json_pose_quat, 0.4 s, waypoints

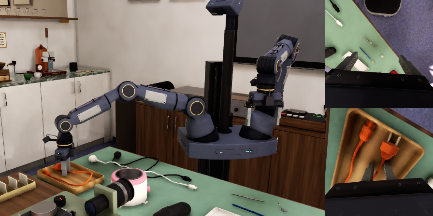R 185 -806 19, 0 0 -100, -96 28 0, 26. L 445 -21 300, 0 0 -100, 0 100 0, 110. Camera 1625 -618 657, -96 16 -24, 16 99 2
{"right": {"position": [0.185, -0.806, 0.019], "rotation": [0.002, 0.602, -0.799, 0.001], "gripper": 0.026}, "left": {"position": [0.445, -0.021, 0.300], "rotation": [0.001, 0.000, -1.000, -0.001], "gripper": 0.110}}

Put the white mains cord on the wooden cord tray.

{"right": {"position": [0.186, -0.806, 0.019]}, "left": {"position": [0.445, -0.020, 0.299], "rotation": [0.000, 0.001, -1.000, 0.000]}}
